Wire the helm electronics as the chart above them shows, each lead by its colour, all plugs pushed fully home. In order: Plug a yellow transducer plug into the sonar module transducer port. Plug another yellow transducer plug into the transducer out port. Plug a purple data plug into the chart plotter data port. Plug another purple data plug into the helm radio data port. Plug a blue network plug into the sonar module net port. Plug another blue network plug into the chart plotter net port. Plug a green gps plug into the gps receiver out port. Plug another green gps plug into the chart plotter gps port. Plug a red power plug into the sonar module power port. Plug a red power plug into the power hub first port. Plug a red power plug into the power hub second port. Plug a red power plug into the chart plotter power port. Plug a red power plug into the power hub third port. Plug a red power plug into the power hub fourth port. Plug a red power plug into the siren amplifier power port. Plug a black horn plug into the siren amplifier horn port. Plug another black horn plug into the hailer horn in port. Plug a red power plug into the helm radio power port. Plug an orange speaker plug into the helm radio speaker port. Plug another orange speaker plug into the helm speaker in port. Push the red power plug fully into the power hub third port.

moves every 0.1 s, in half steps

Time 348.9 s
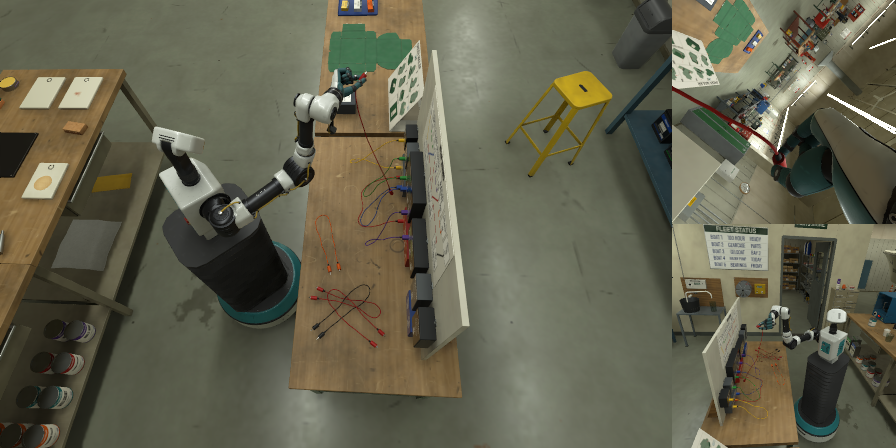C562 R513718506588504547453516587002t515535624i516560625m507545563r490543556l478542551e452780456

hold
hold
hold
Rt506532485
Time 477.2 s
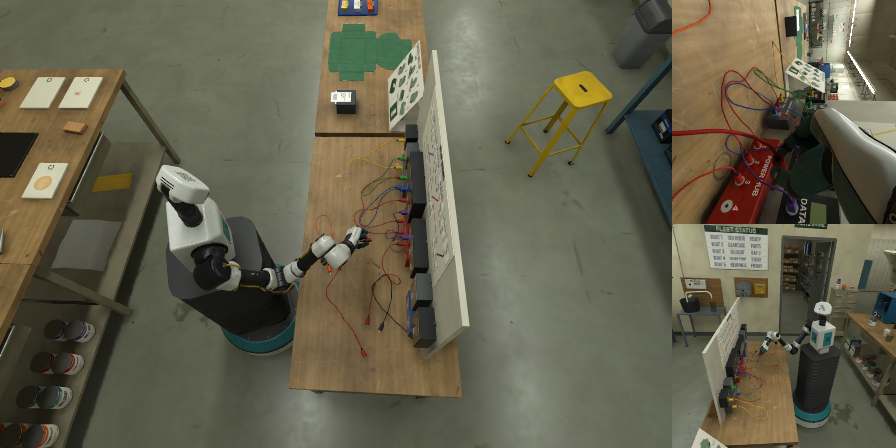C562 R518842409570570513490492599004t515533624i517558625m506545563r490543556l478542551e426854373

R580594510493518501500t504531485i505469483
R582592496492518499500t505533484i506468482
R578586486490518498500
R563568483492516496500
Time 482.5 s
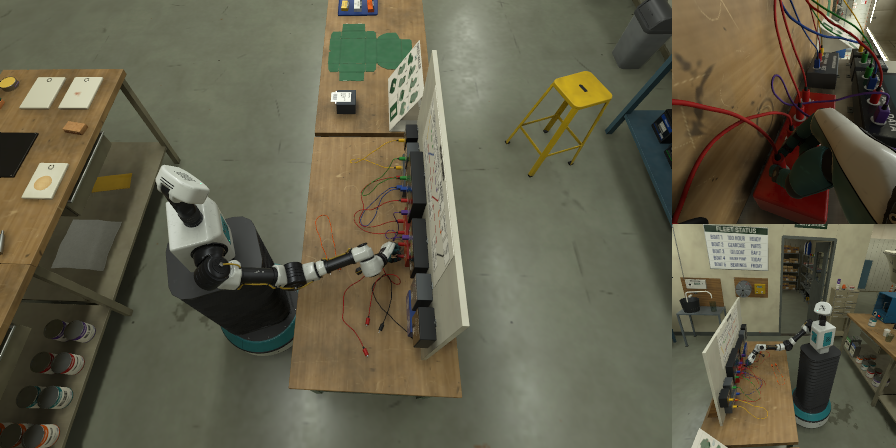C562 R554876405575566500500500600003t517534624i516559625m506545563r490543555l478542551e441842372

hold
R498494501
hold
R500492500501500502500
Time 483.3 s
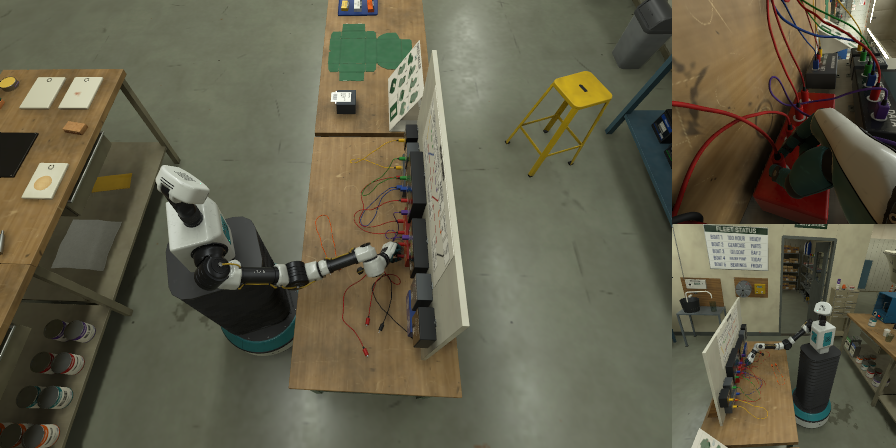C562 R554876405571571502498499600003t518534624i516558625m506545563r490543555l478542551e444838372

R512492496
R515494496
R516492495
R518492493t498531485
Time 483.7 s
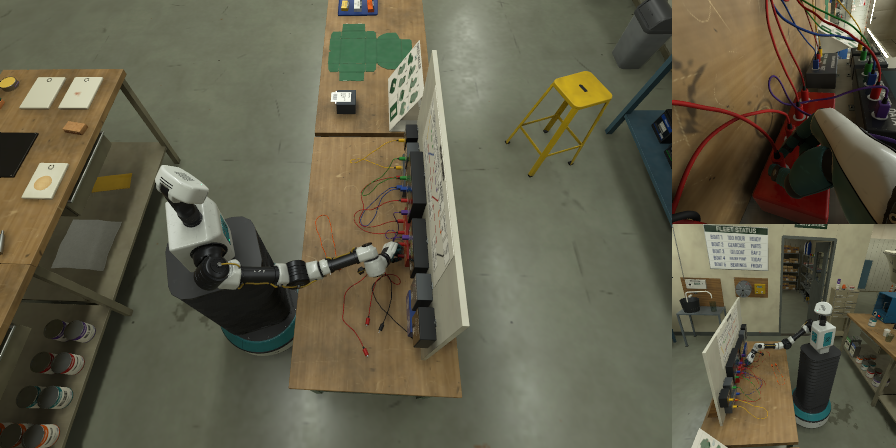C562 R555876405570571502498499600003t519534624i516559625m506545563r490543555l478542551e446837372

R519492492t501533484i507466481
R522494492
R519492492
R522492492
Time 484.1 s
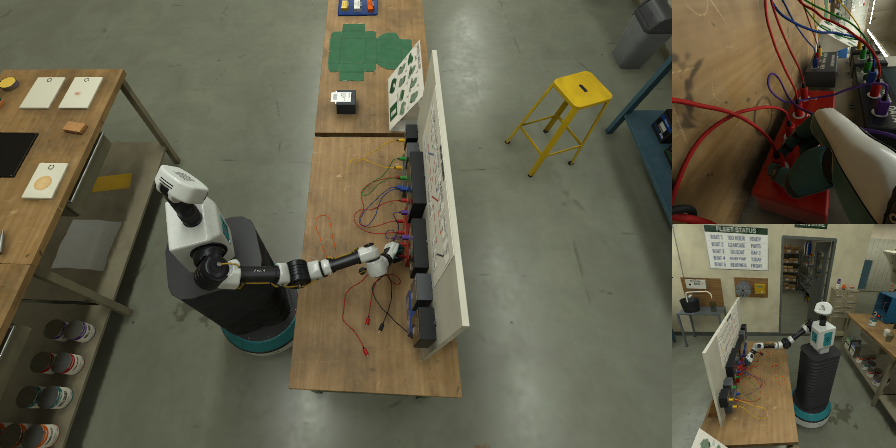C562 R556875405570571502498499600003t520534623i516559625m506545563r490543555l478542551e447835372

R524492491
R524492491
R527494492
R503500500500500500500
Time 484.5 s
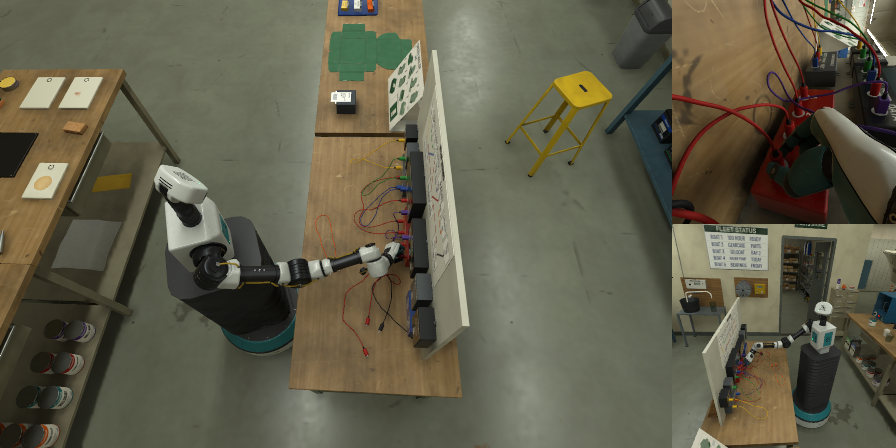C562 R557875405570572502498499600002t522535623i516559625m506545563r490543555l478542551e449833372

hold
hold
hold
hold
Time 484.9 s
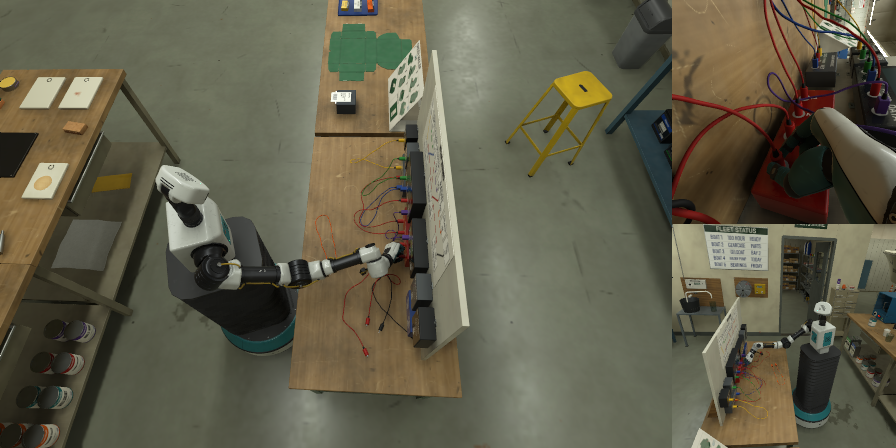C562 R557875405569572503497499600002t521535623i516559625m506545563r490543555l478542551e448834371

hold
R498498501500500500500
hold
hold
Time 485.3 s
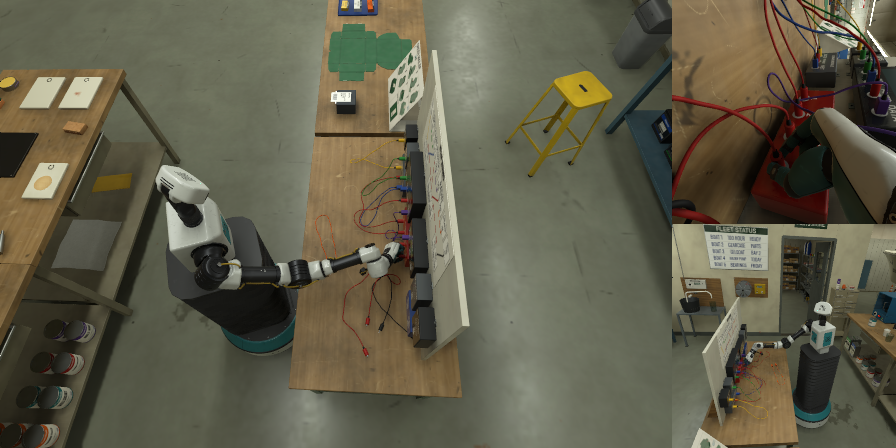C562 R556875405569572503497499600002t521535623i516559625m506545563r490543555l478542551e448834371

hold
hold
R497496503
hold
hold
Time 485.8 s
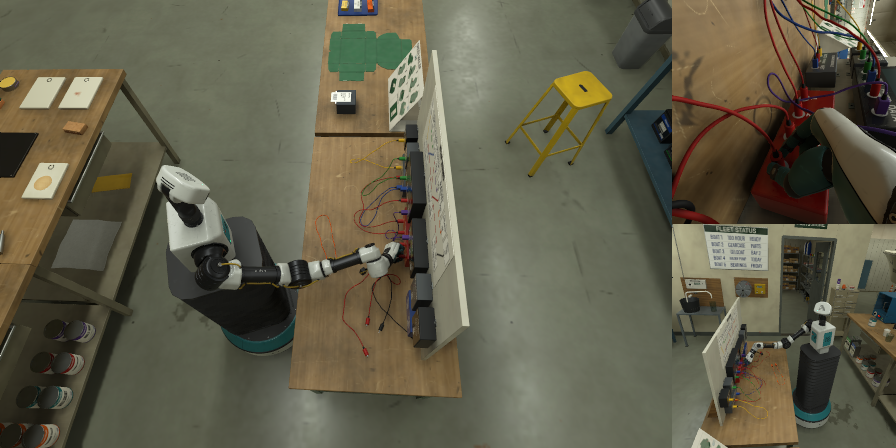C562 R556875405569572503497499600002t521535623i516559625m506545563r490543555l478542551e447835371

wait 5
R498496501t500526490i505473488
R501498502t500509497i502490497
R503500500t500499500i500501500
Rt499497500i499503500
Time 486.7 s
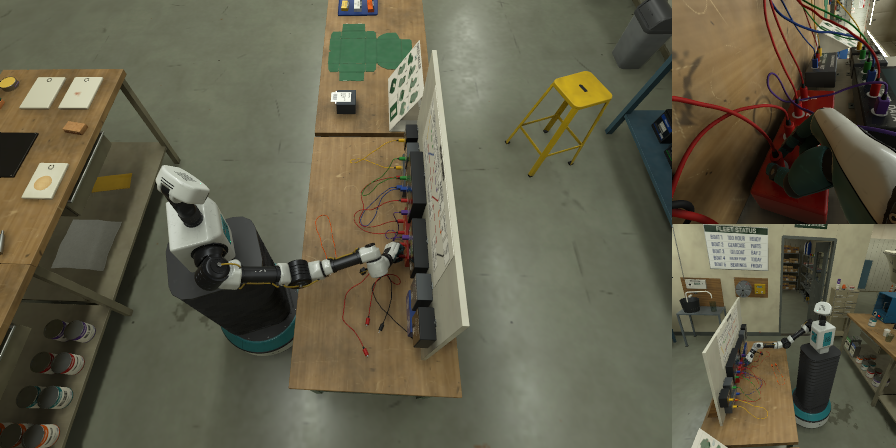C562 R557875405569572503497499600004t522533624i516560626m506545563r490543555l478542551e448834372

R503500500t499496500i499505500
Rt496490500i499511499m500498503r500498504l500498503
Rt495491501i500509500m500499504l500499503
Rt495494501i500505500m500499507r500498507l501498506
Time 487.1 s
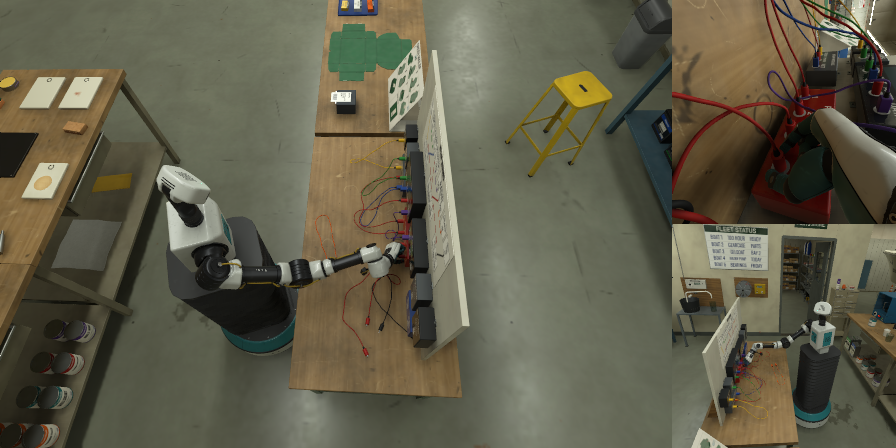C562 R557876405569572503497499600017t518525624i515569625m506544565r490542558l478541553e448833372

Rm500500506l500499503
Rt498500500m500500506r500500502l501498504
Rt498500500m500500502r500500502l501499503
Rt498500500m500500502r500500502
Rt497500500m500500502l500500502
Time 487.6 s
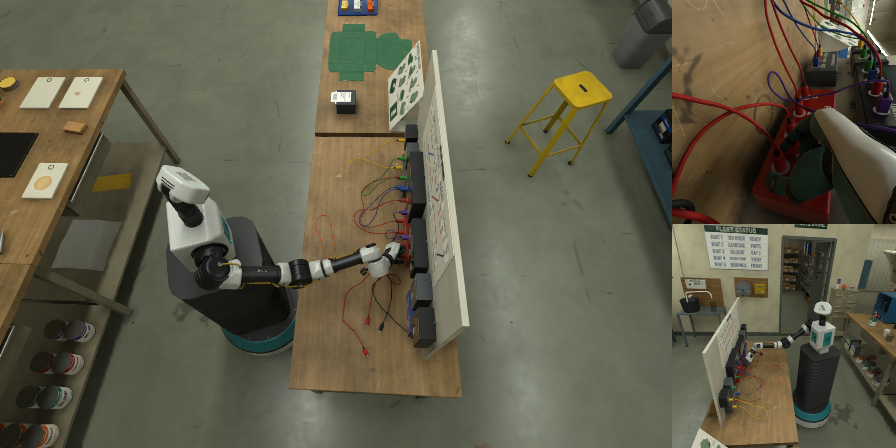C562 R557876405569572503497499600019t517523625i515570625m506544572r490541563l479539558e448834371

Rr500500502
R496492501
R488480502t497500500r500499501
R477468500t497500500
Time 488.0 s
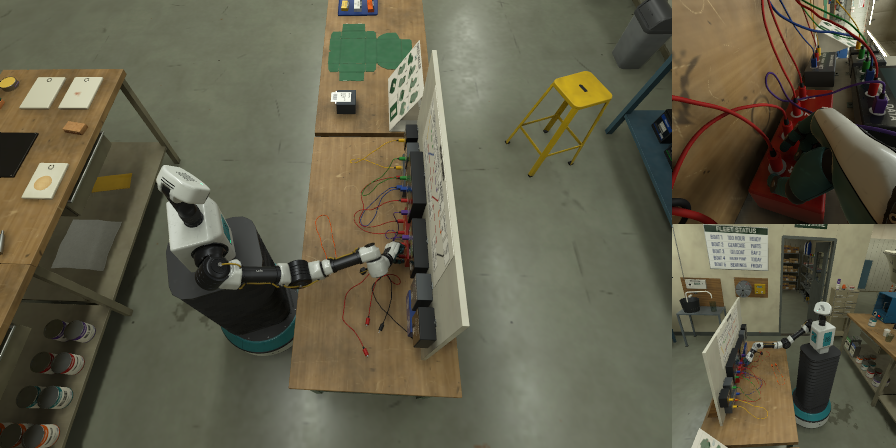C562 R556874405570572503497499600019t514523625i515570625m506544574r490540566l478539560e447835371

R464460490500504500500t499500500
R453460476503508500500t501500500
R441468445504516502500
R432480419505524503500
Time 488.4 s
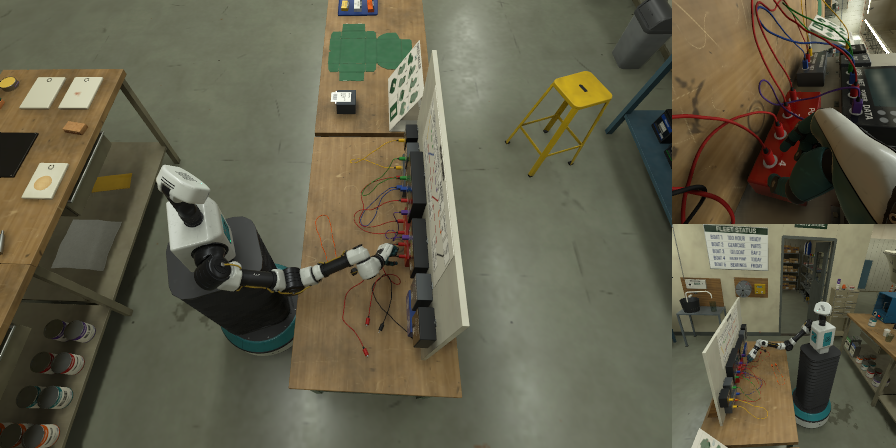C562 R546867397569572499505497600019t514523625i515570625m506544574r490540566l479539560e439845368

R429488395505532503500
R432494390507536505500
R439496382506538508500
R445496380506540511500
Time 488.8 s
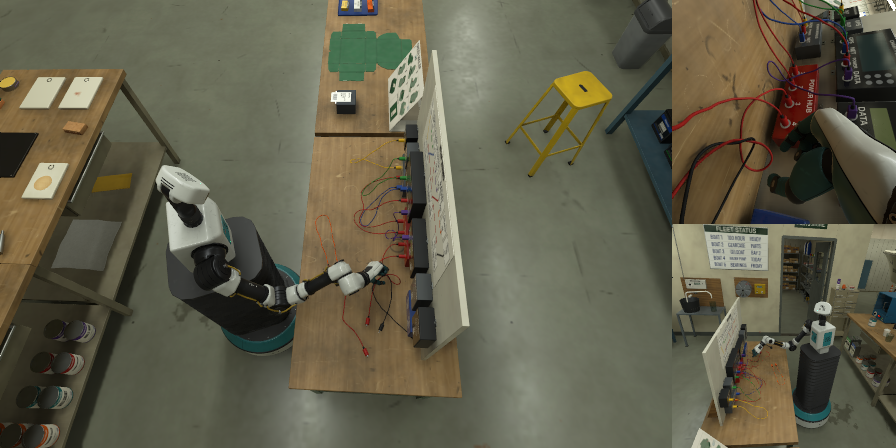C562 R533866374564575486529493595019t515523625i515570625m506544574r490540566l479539560e425857352

R452496379504542512500
R454498378504546512500
R456498379504546512500
R456498379504546512500
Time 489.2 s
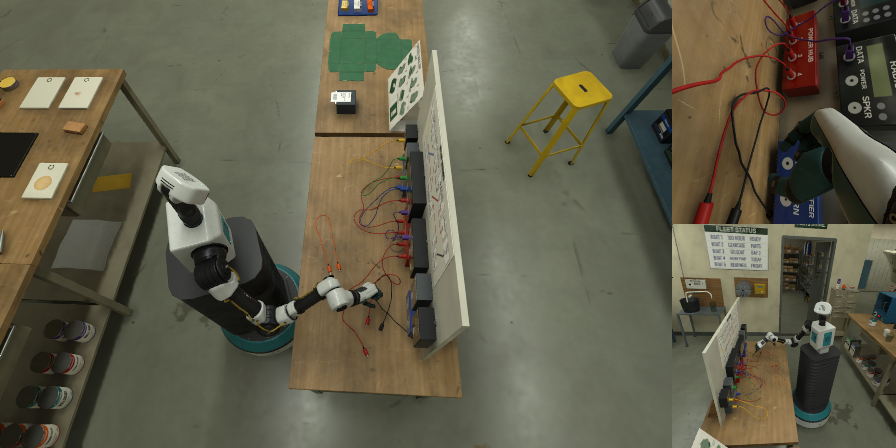C562 R524867349551581471557493582019t515523625i515570625m506544574r490540566l479539560e416858332

R456496379504546512500
R456498379504548512500
R458498380502548512500
R460498386500546510500
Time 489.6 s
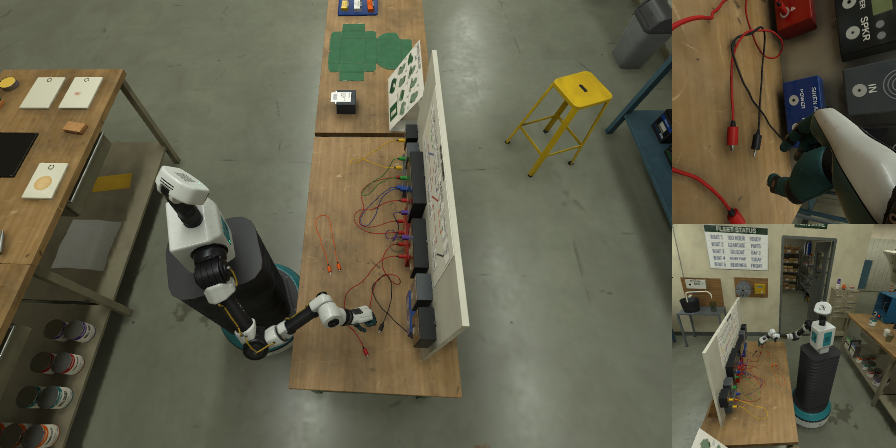C562 R515867324533585459581497559019t515523625i515570625m506544574r490540566l479539560e408849310

R467496408499538508500
R476496435501528507500
R488496469501516504500
hold
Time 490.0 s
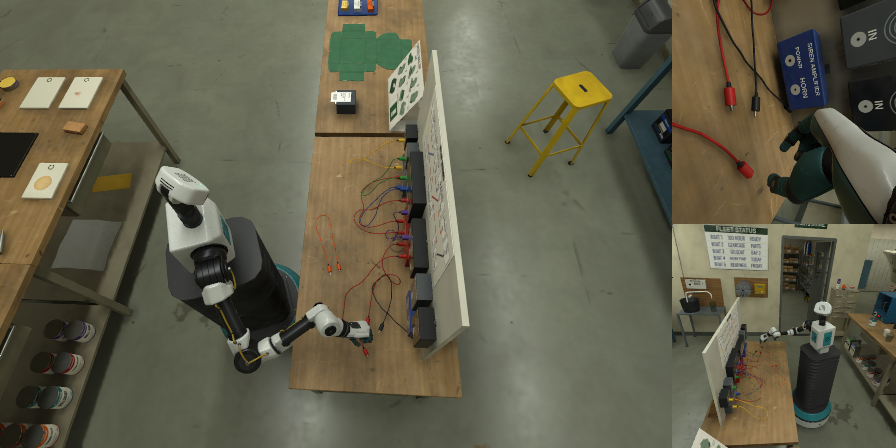C562 R510867312522587455589500545019t515523625i515570625m506544574r490540566l479539560e404839297

hold
hold
hold
hold
R501514494487502493500
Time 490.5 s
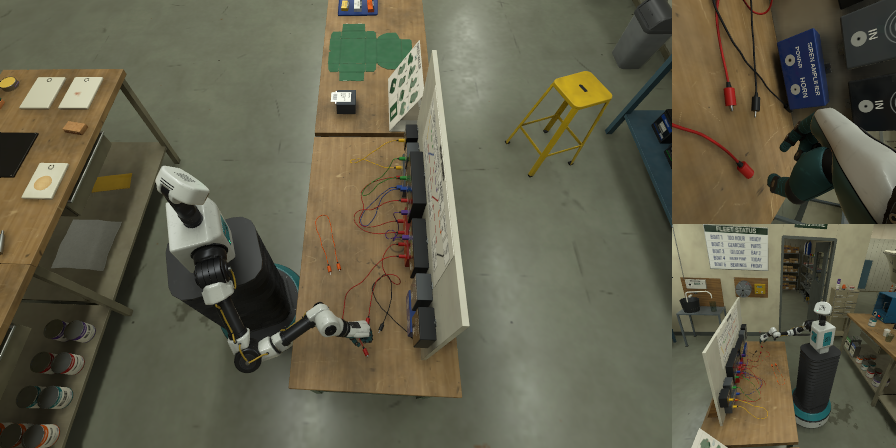C562 R510867312522587455590500544019t515523625i515570625m506544574r490540566l479539560e405839298

R503532488472502487500
R503550485462504482500
R503552485459504481500
R501550489468504485500
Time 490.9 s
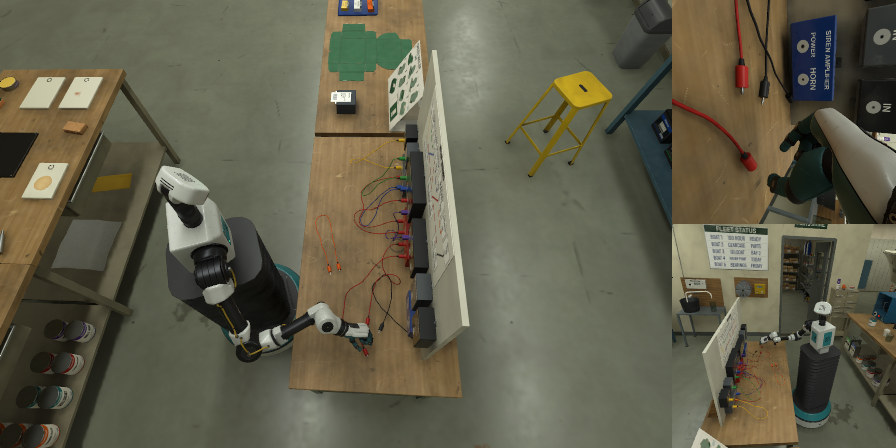C562 R512875309529572437591500542019t515523625i515570625m506544574r490540566l479539560e400852310

R501540492477502490500
R499534496
R499530498496500498500
R498526501499500498500
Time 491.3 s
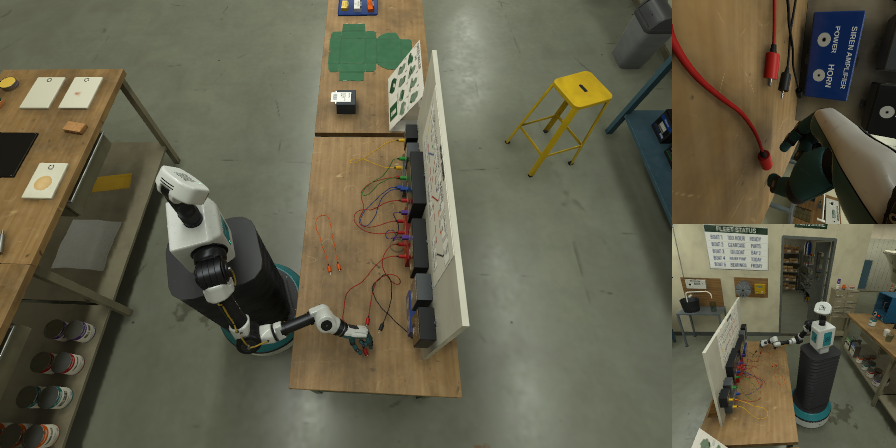C562 R512883307531564430591500541019t515523625i515570625m506544574r490540566l479539560e398857317

R500522503
R498516501
R498510501
hold
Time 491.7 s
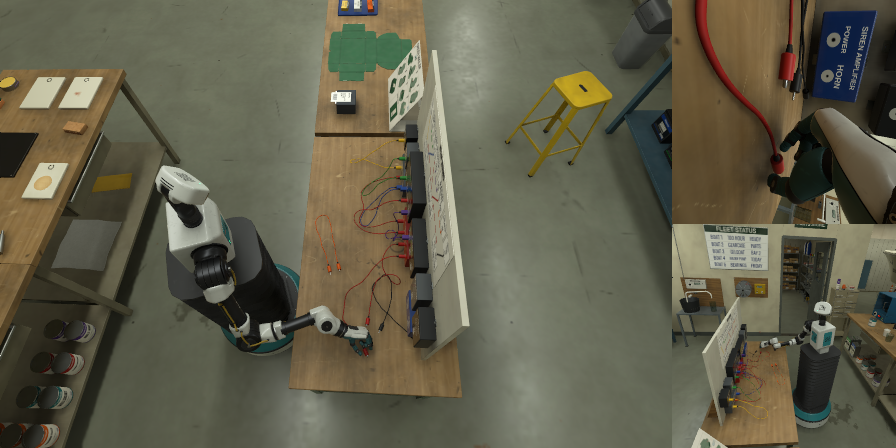C562 R512887307532564430591500541019t515523625i515570625m506544574r490540566l479539560e397858319

hold
hold
Rt501506500i500495500
hold
Ri500495500
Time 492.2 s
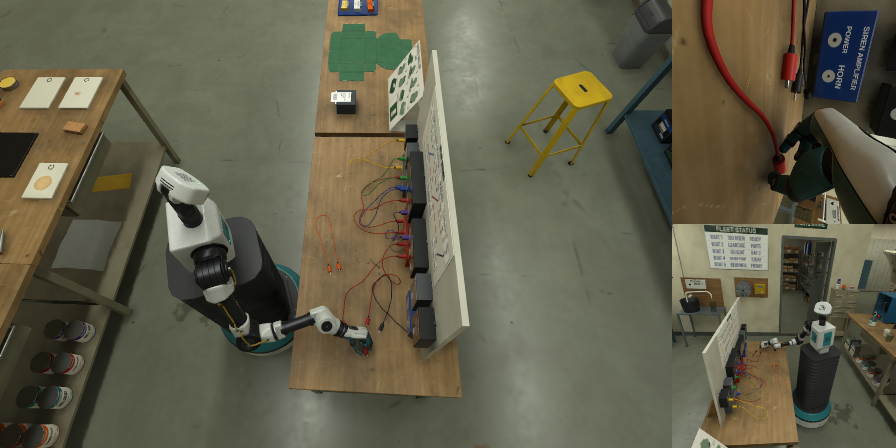C562 R512887307532564430591500541013t515527625i515567626m506544574r490540566l479539560e397858319

Rt500505500i500495500
Rt500505500i500495500
Ri500494500
Rt500505500i501494500
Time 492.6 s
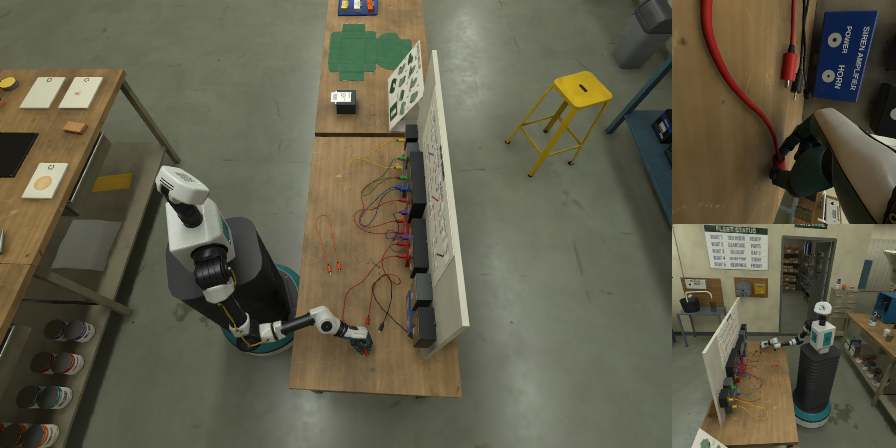C562 R512887307532564430591500541006t515532625i515562626m506544574r490540566l479539560e397858319

Rt500506498i501494498
Rt502520493i503481493m500500498r500501498l500501498
Rt504531485i506470484m500500497r500500497l501500497
Rt505535483i507467482l501501497
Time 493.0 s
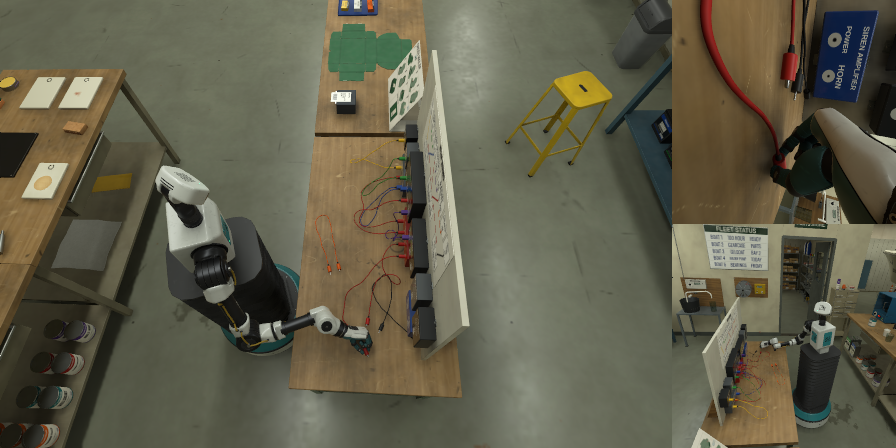C562 R512887307532564430591500541002t515534624i516560625m506544572r490541564l479539558e397858319

Ri507466481m500500497r500500497l501501497
Rt504534483i507466482m500500497r500500497
Rm500500497l500500498
Rm500500497r500500497l500500498
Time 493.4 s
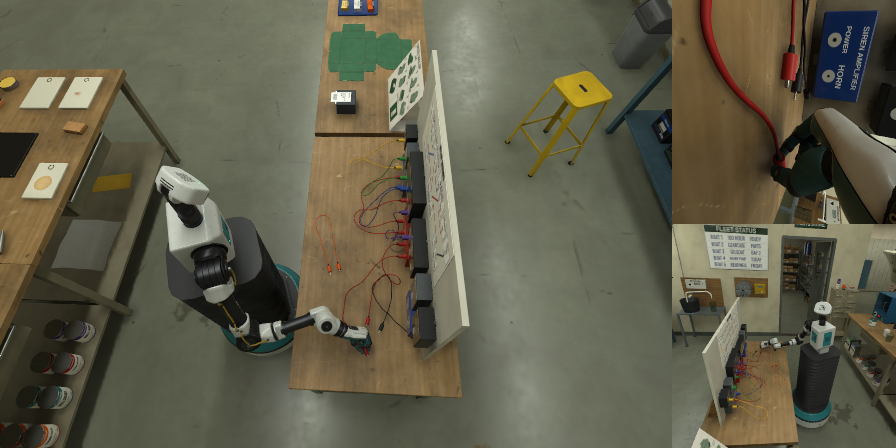C562 R512887307532564430591500541002t515535624i516560625m507544569r490540561l479540555e397858319

hold
R500488503m500500497r500501497l500501498
R500472503
R502452509500494500500m500500497l500501498
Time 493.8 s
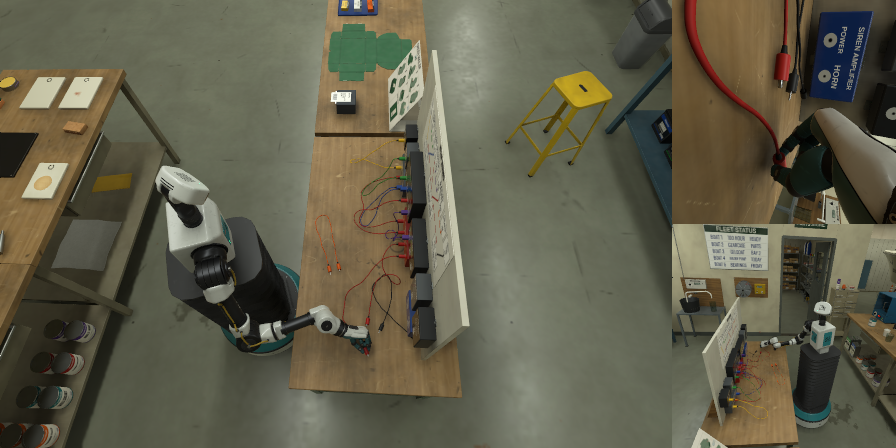C562 R512884307532564430591500541002t515535624i516560625m507544565r490541558l479541552e397858318

R506438521500482503500r499501499
R514428540497466505500
R523418561495448507500m500501499
R532422575496436508500m500501499r500501499
